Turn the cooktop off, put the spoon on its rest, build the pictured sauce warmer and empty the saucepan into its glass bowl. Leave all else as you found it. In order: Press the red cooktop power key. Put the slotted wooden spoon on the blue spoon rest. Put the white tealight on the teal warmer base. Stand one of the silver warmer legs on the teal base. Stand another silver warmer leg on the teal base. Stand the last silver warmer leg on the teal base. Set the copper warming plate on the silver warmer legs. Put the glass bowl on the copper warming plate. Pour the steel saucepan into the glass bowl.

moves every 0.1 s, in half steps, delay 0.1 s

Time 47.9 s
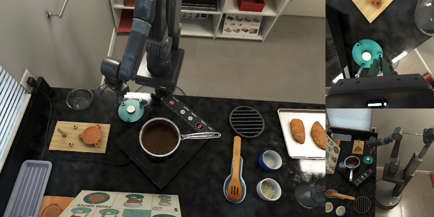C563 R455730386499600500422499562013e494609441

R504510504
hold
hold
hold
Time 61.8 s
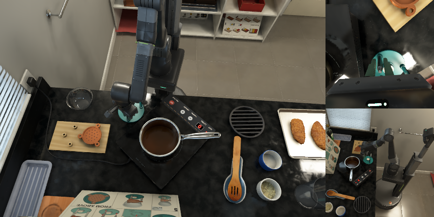C563 R464741364500600501422499563043e493615420

R500496503499500499540
R500496503499500499540
R500496500500500500540
R500494500500500500540
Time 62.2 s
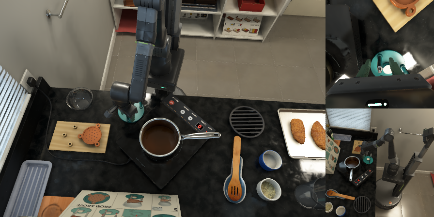C563 R464740364500600500422500563067e493614421

R501482501500500500532
R500466503
R499442501
R496422499500502500500
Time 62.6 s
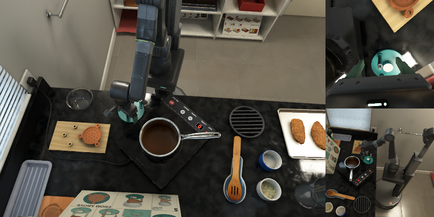C563 R464735364500600500422500563109e494612426

R480428489500512500500
R459448479500522500500
R432480464500536500500
R413508451500548500500
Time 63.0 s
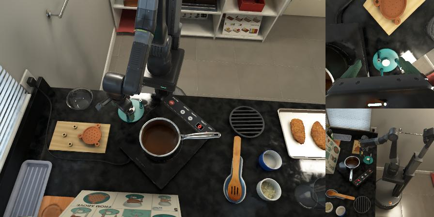C563 R457721361500600500430500572110e492612427

R400524445500554500500
R399528446500554500500
R408526452500550500500
R423522458500542500500
